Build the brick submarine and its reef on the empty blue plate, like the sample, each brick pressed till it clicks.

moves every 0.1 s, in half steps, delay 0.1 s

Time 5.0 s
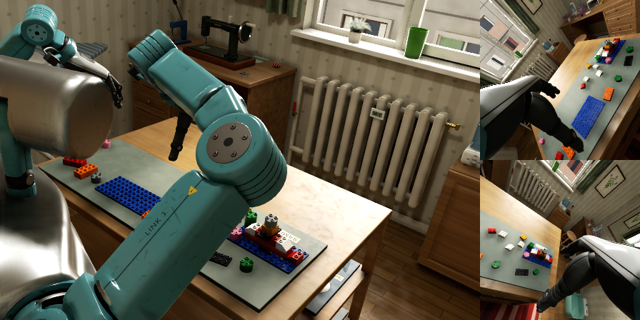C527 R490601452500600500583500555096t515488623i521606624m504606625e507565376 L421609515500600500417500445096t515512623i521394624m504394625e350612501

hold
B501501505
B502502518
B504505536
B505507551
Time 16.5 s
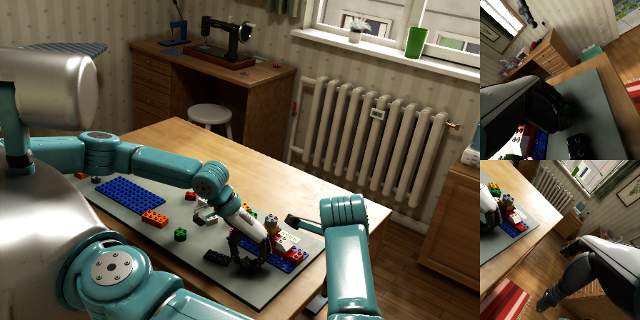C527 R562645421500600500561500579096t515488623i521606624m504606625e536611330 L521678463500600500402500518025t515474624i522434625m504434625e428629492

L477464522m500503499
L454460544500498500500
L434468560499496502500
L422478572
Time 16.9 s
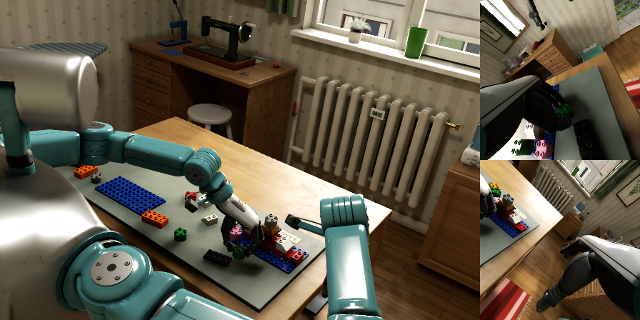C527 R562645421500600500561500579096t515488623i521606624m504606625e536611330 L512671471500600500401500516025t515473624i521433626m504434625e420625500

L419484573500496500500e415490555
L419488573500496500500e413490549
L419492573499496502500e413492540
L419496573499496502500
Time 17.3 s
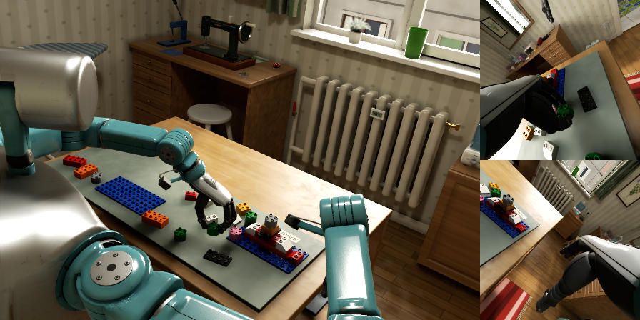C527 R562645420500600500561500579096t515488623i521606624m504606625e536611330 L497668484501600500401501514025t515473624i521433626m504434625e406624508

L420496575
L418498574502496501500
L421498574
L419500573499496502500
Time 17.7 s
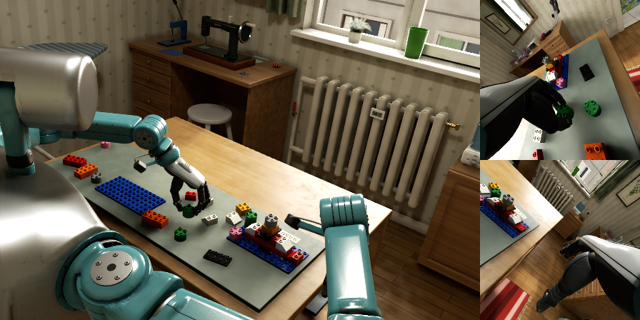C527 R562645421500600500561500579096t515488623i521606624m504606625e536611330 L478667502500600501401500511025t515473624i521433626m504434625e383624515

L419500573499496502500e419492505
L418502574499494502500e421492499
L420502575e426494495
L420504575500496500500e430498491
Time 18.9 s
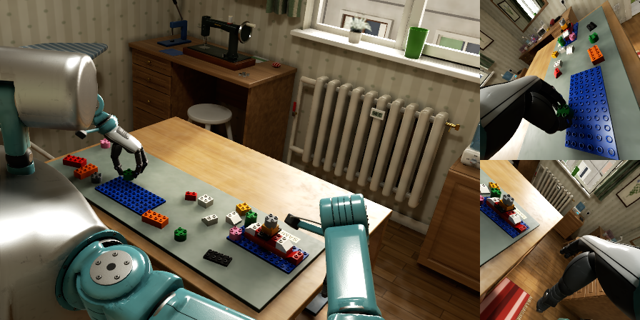C527 R562645421500600500561500579096t515488623i521606624m504606625e536610330 L433670543500600500400500502025t515473624i521433626m504434625e348622511

L465512532502498501500t501488497i499511497m500503500
L475516521
L487518511
L495512504
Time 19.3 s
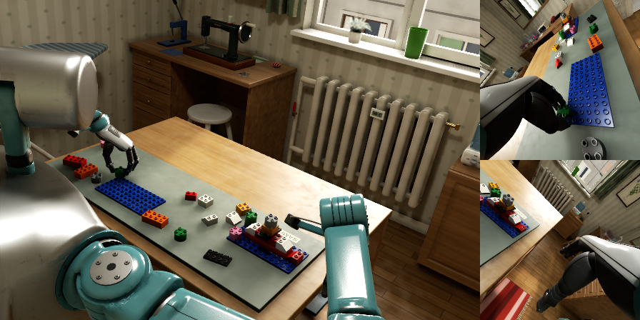C527 R562645421500600500561500579096t515488623i521606624m504606625e536610330 L426673549500600501400500501025t515474624i521433626m504434625e346623510

hold
hold
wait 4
L499500497498496499500
L500502496
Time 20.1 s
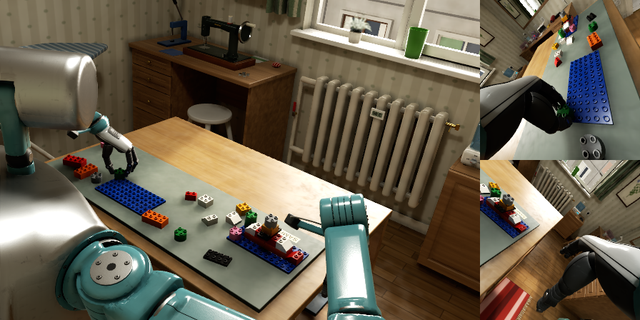C527 R562645421500600500561500579096t515488623i521606624m504606625e536610330 L426674549500600501400500501025t515474624i521433626m504434625e346623509

L499508497500496500500
L500510500
L500508500
hold
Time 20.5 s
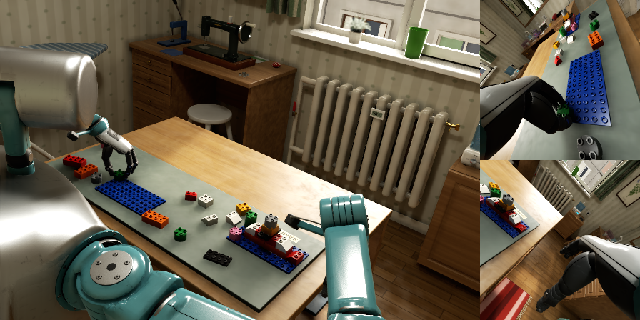C527 R562645421500600500561500579096t515488623i521606624m504606625e536610330 L426675549500600500400500499025t515474624i521433626m504434625e345624509

hold
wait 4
L500508500t502480494i500515495m501505498
L500514500t503471490i499521493m501509497
L500522500i499521492
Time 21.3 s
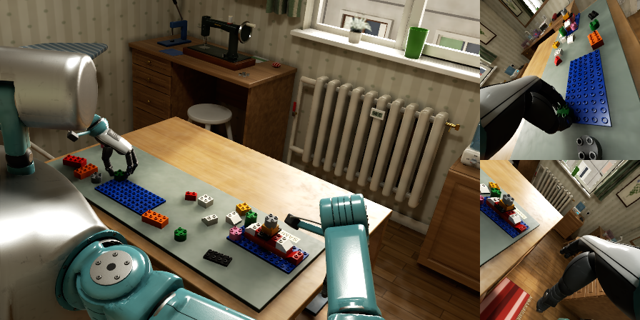C527 R562645420500600500561500579096t515488623i521606624m504606625e536610330 L426676549500600500400500499024t515474624i521434625m504434625e345624509

L500528500t503470489i499521492
L498524499
L498524499i499520493m500508497
hold
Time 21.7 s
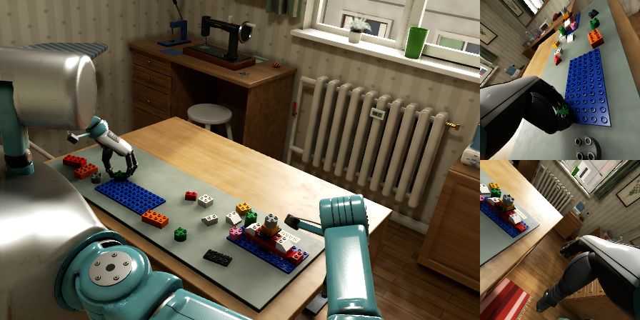C527 R562645420500600500561500579096t515488623i521606624m504606625e536610330 L426677549501600501400501498023t514474624i521435625m504436624e345624509

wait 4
L500518500t502484496i500510497m500504499
L500512500t500500499i500501500m500501500
L500508500t500501500i500499500m500499500
L500502500t500501500i500498500m500498500
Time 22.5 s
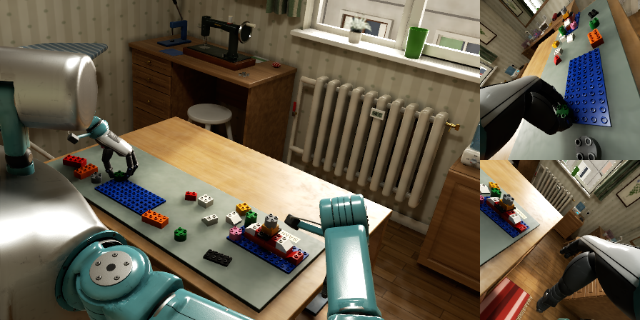C527 R562645420500600500561500579096t515488623i521606624m504606625e536611330 L426677549500600500400500499026t514477624i521435625m504435625e345625509

L500498500t500501500i500497500m500497500
L502492501t500501500i500497500m500497500
L507474499t501507500i500490500m500491500
L518456496t501506500i500492500
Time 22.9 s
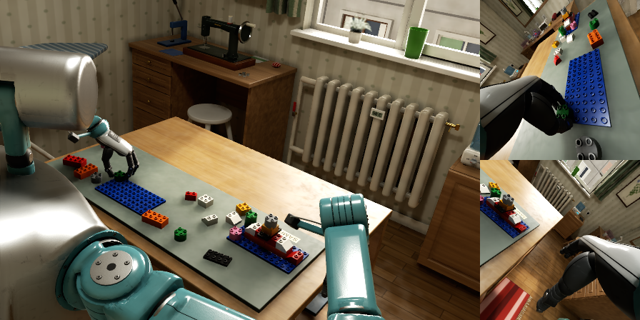C527 R562645421500600500561500579096t515488623i521606624m504606625e536610330 L426676549500600500400500499031t514478624i521432625m504432625e345624509

L548454487500502500500e530482516
L579464478500504500500t500501500m500497500
L600476473500506500500
R500500500 L603486472498506499500
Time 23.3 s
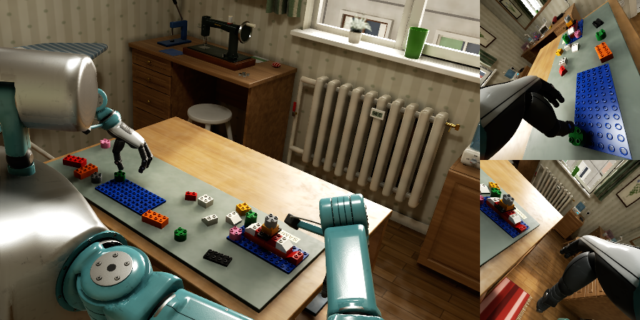C527 R562645421500600500561500579096t515488623i521606624m504606625e536611330 L438668546500600500400500501044t515483624i521424625m504424625e351622512

L603492472498504499500
L603496472500504500500
L597500474500504500500
L587504476500504500500e576496501
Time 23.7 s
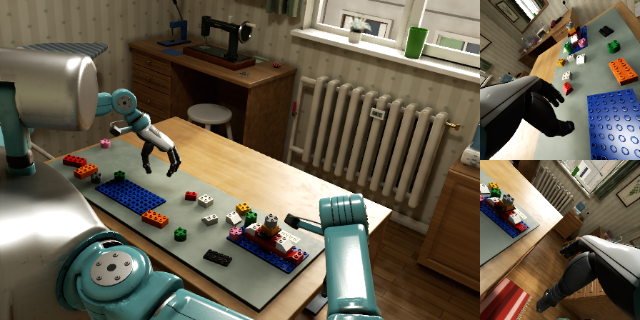C527 R562645421500600500561500579096t515488623i521606624m504606625e536611330 L462666539499600499400499505044t515483624i521424625m504424625e373623516

L576508479501504498500
L566508482
L555510486500502500500
L545510487500502500500
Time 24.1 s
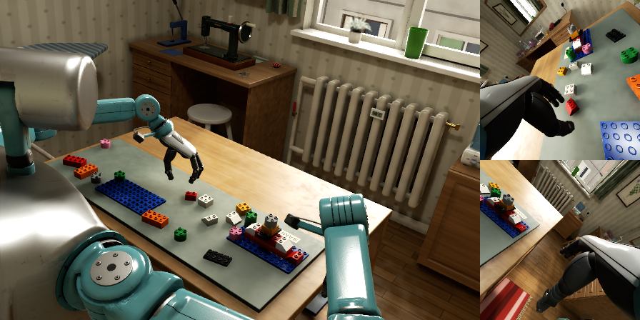C527 R562645421500600500561500579096t515488623i521606624m504606625e536611330 L475667536500600499400500506044t515483624i521424625m504424625e383622515

L534512491
L521514495
L510510498
hold
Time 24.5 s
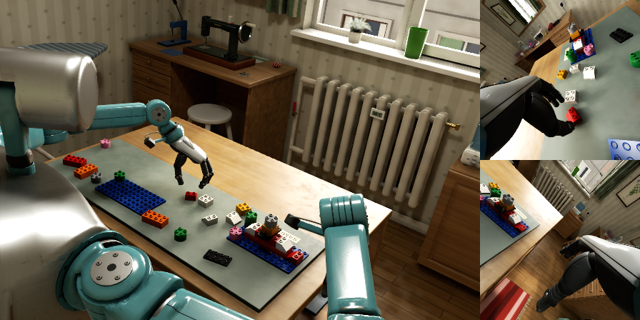C527 R562645421500600500561500579096t515488623i521606624m504606625e536611330 L481670534500600499400500507044t515483624i521424625m504424625e391624514

hold
hold
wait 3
L498522499500498500500t500496500i500503500m500504500
L498542499500494500500t501492499i500504500m500502500
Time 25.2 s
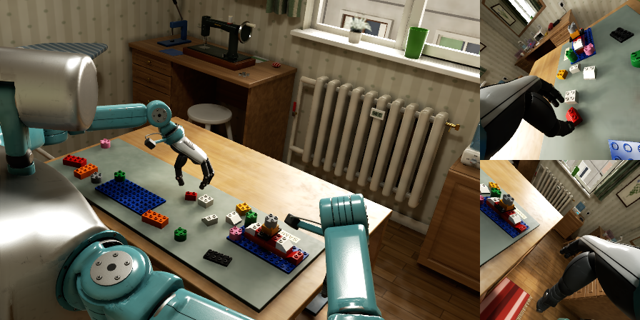C527 R562645420500600500561500579096t515488623i521606624m504606625e536611330 L481671534500600500400500507042t515482624i521425625m504424625e391624514

L498544499t500498500i500501500
L500528500t500496500i500502500m500501500
L501514498t501486497i499509498m500505499
Lt500499500i500501500m500500501
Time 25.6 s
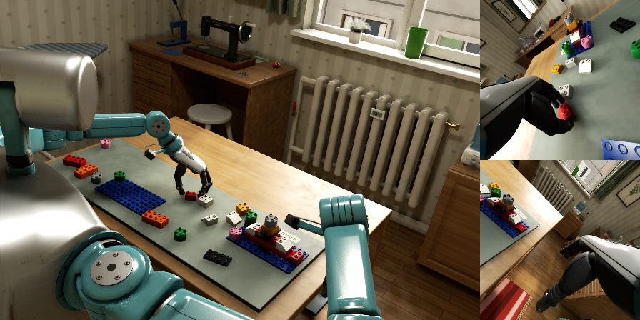C527 R562645421500600500561500579096t515488623i521606624m504606625e536611330 L481678534500600499400500505035t515477624i521428625m504426625e390627513

L500500500t501491498i500506499m500504499
Lt500507502i500497501m500499501
hold
Lt500508502
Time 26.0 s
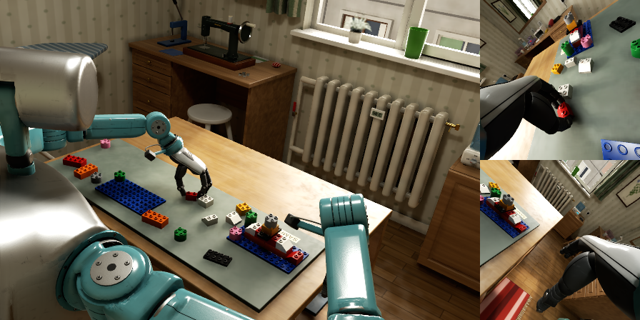C527 R562645421500600500561500579096t515488623i521606624m504606625e536611330 L481678534500600500400500505034t515477624i521428625m504428625e390628513

Lt500503500
Lt500496500i500501500m500502500
Lt500492499i500507500m500507500
Li500511500m500505500
Lt500494500i500505500m500506500
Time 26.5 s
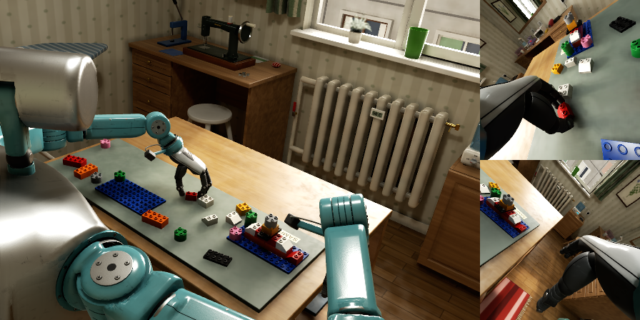C527 R562645421500600500561500579096t515488623i521606624m504606625e536611330 L481678534500600500400500505029t515476625i521431626m504431626e390628513

Lt500497499i500501499m500501499
Lt501486496i500506497m500504498
Lt502476493i499513496m501507497
Lt502473491i499516495m501509497
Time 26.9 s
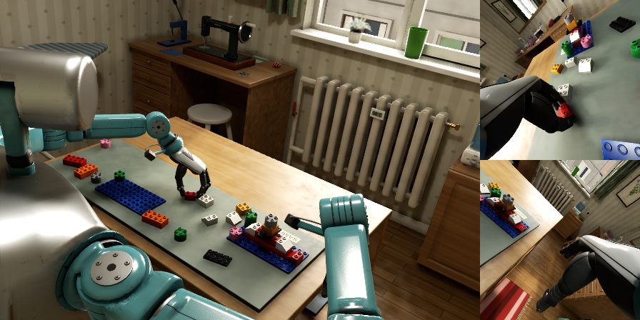C527 R562645421500600500561500579096t515488623i521606624m504606625e536611330 L481678534500600500400500505027t515475624i521432625m504432625e390628513

Lt502475492
L493488496500492500500t502475492i500517495m500510497
L484474492500482500500e468478510
L474468484500472500500
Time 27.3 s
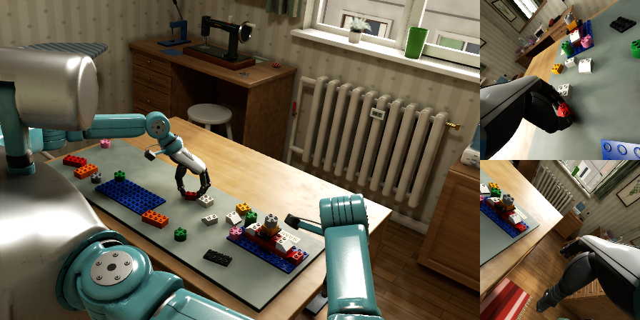C527 R562645421500600500561500579096t515488623i521606624m504606625e536611330 L481677534500600500400500503026t516473624i521433625m504432625e389627513

L467478481500466500500
L464486479500462500500
L462490478500460500500
L462490478500458500500
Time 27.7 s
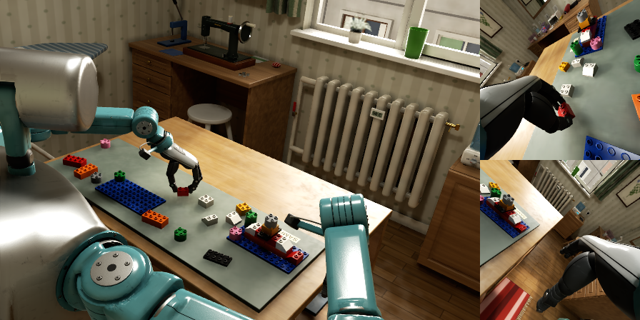C527 R562645421500600500561500579096t515488623i521606624m504606625e536611330 L473672530500600500403500476026t515474624i522433625m504433625e377622516

L464492479500458500500
L464496479497460501500
L464498479497460501500
L464500479500460500500
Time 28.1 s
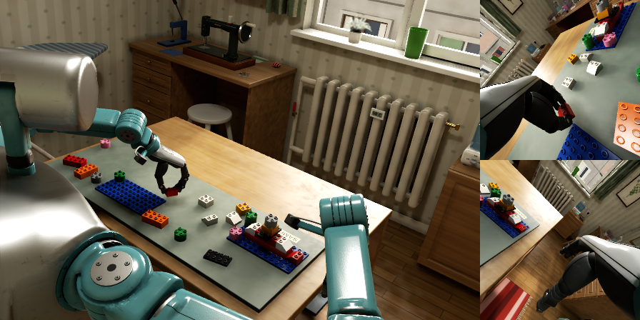C527 R562645421500600500561500579096t515488623i521606624m504606625e536611330 L467671526500600500412500452026t515474624i522433625m504433625e372622516

L464500479500460500500
L464504479499460502500e491498500
L465508480499460502500e498500499
L474516484500470500500e498506499
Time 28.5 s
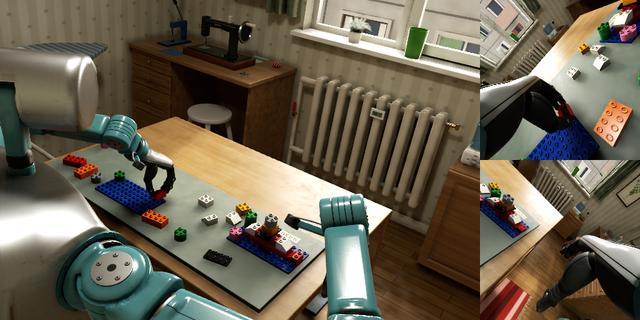C527 R562645421500600500561500579096t515488623i521606624m504606625e536611330 L459671521500600500429500429026t515474624i522433625m504433625e368622515

L485522490500482500500
L493518496
L498508499
hold
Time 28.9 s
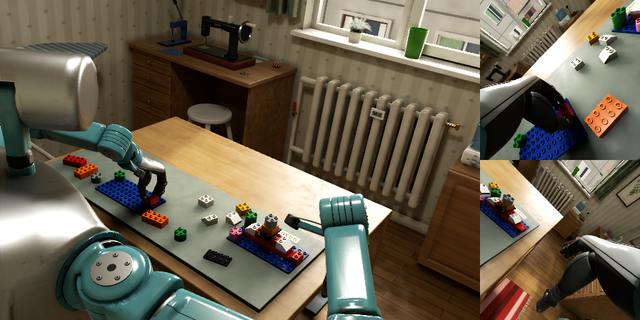C527 R562645421500600500561500579096t515488623i521606624m504606625e536611330 L455674519500600501441500419026t515474624i522433625m504433625e368624515

hold
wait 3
L498502499
L498504499502500501500
L498508499
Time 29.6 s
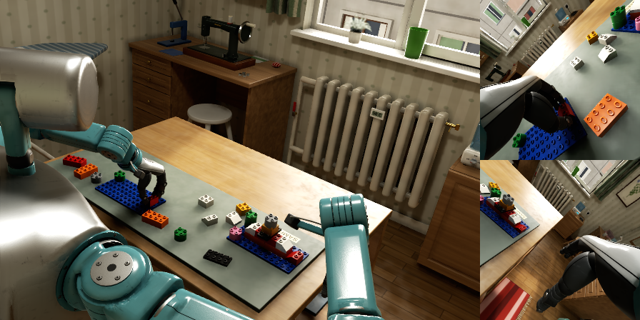C527 R562645421500600500561500579096t515488623i521606624m504606625e536611330 L455675519500600501441500419026t515474624i522433625m504433625e368624515

L500510500
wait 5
Lt503474491i499516495
hold
hold
L500510500t504469488i499519493m500511495
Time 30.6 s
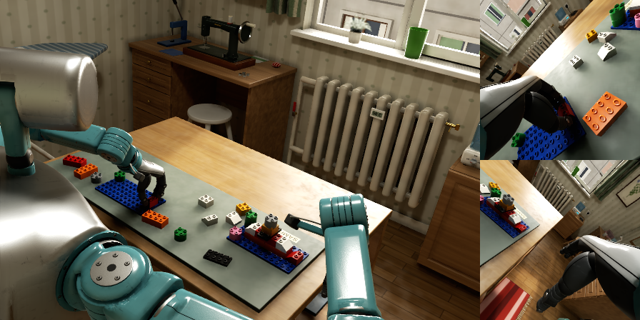C527 R562645420500600500561500579096t515488623i521606624m504606625e536611330 L455676519499600501441501420025t515474624i521433625m504433625e368624515

L500516500t504468487i499520493m500512495
L500524500
L499530502t504467487i499520493
Lm501511496
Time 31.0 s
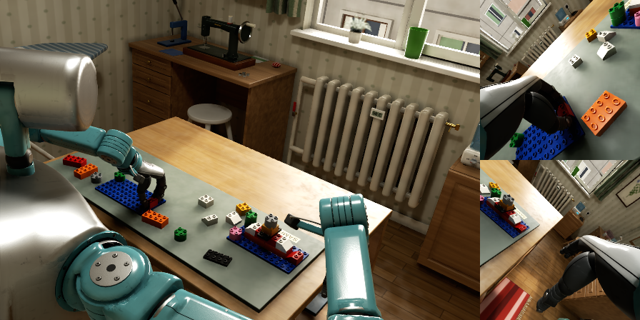C527 R562645420500600500561500579096t515488623i521606624m504606625e536611330 L455677519500600502441502420025t515474624i521434625m503433625e368625515

hold
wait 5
L500520500t501483495i499510497m500506498
L500514500t500499500i500501500m500501500
L500508500t500501500i500499500m500499500
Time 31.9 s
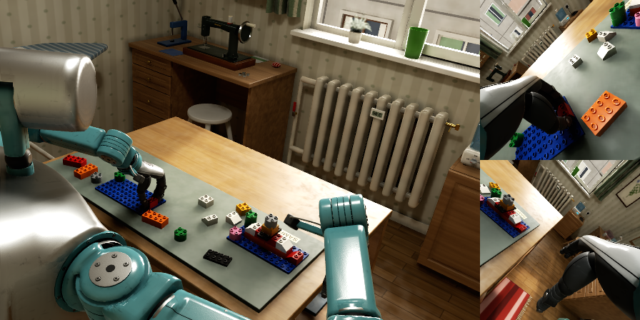C527 R562645420500600500561500579096t515488623i521606624m504606625e536611330 L455677519500600502441501419025t515474624i521434625m504433625e368625515

L498502499t500501500i500498500m500498500
L498500499t500501500i500498500m500498500
L500496500t500502500i500498500m500497500
L501476498t500508500i500492500m500492500
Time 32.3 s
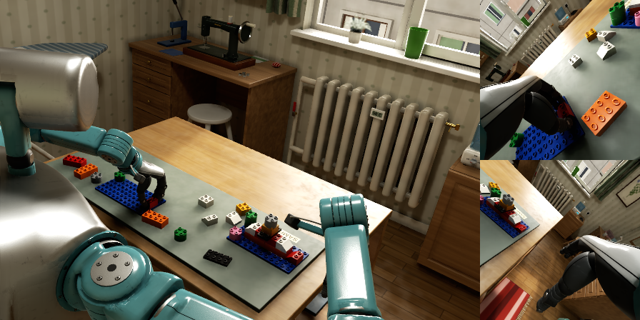C527 R562645421500600500561500579096t515488623i521606624m504606625e536611330 L455677519499600501441500419031t515477624i521431625m504431625e368625515

L504458493500498500500t500507500m500493500
L509454473500492500500t500504500i500495500
L516462452498486499500e541482503
L518478444498484499500
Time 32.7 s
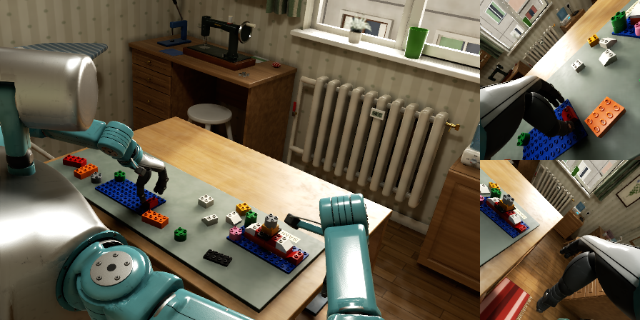C527 R562645421500600500561500579096t515488623i521606624m504606625e536611330 L456669515500600501444501417044t515483624i521424625m504424625e373622516

L519492447500484500500
L514504456500486500500
L512510464500488500500
L509516475
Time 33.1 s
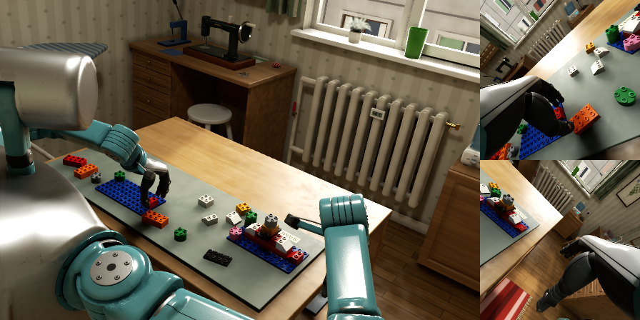C527 R562645421500600500561500579096t515488623i521606624m504606625e536611330 L459667506500600501452501412044t515483624i521424625m504423625e381622515

L507516483500496500500
L502510492
hold
hold
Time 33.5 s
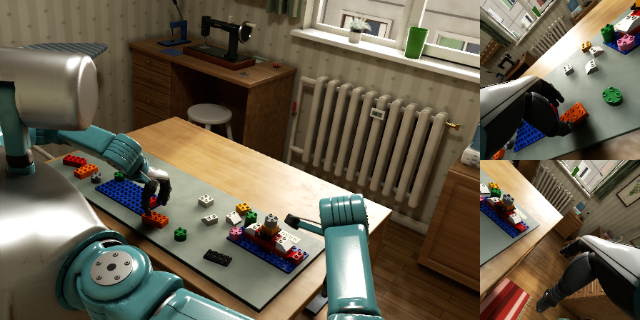C527 R562645421500600500561500579096t515488623i521606624m504606625e536611330 L461670502500600501456501410044t515483624i521424625m504423625e385624515

hold
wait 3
L500522500497500501500
L500540500497502501500
L500540500
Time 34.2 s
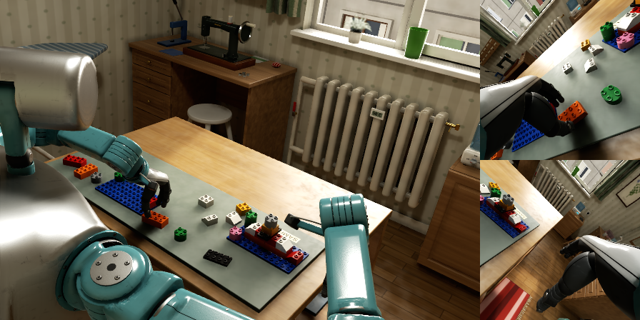C527 R562645420500600500561500579096t515488623i521606624m504606625e536611330 L460673502500600500455499410044t515483624i521424625m504423625e384625514

L500526500
L500514500
hold
hold
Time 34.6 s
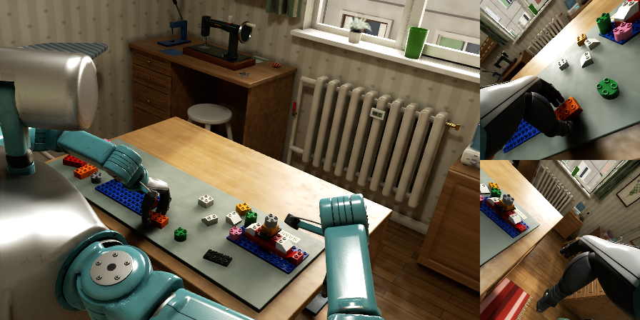C527 R562645421500600500561500579096t515488623i521606624m504606625e536611330 L460678502500600499455499411044t515483624i521424625m504423625e384628514

hold
Lt501494500i500505500m500505500
Lt501489500i500510500m500511500
Lt500489500i500511500m500511500
Lt500490500i500510500m500510500
Lt500496499i500501499m500500499
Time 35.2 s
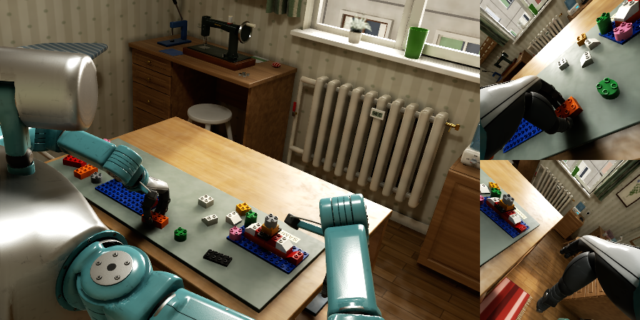C527 R562645421500600500561500579096t515488623i521606624m504606625e536611330 L460678502500600499455499411028t515475624i521432625m504432625e384628514

Lt501485496i499506498m501502498
Lt502476492i499512496m501505497
Li499514495
L499484502t502476492i500517495m500510497e498484504
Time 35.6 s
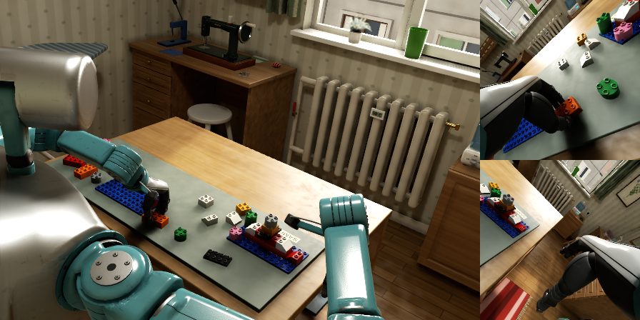C527 R562645421500600500561500579096t515488623i521606624m504606625e536611330 L460678502500600499455499411026t515473624i521432625m504431625e384628514

L497458505e494470508
L485438524500504500500
L468434549500510500500
L452450570500512500500
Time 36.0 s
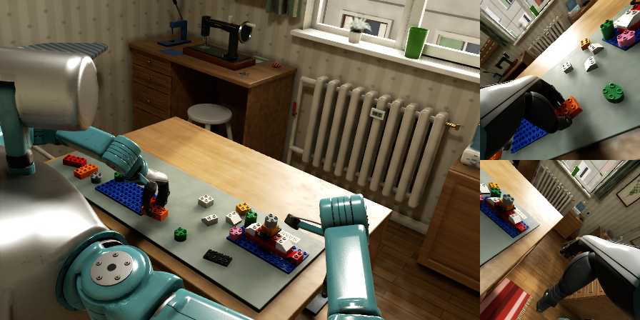C527 R562645420500600500561500579096t515488623i521606624m504606625e536611330 L458669505500600499453499412026t515473624i522432625m504432625e378622516

L443476579500514500500
L446500578500514500500
R500500500 L452518570500512500500
L463528553501508498500e443502488
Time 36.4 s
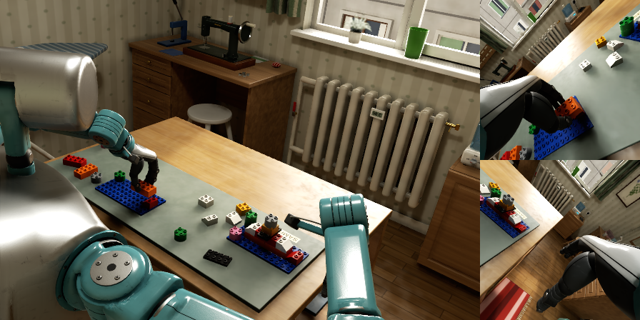C527 R562645421500600500561500579096t515488623i521606624m504606625e536611330 L449664519500600499445499416026t515473624i522433625m504432625e363620515

L475536534503506499500
L487538520
L495534509500502500500
L499524502
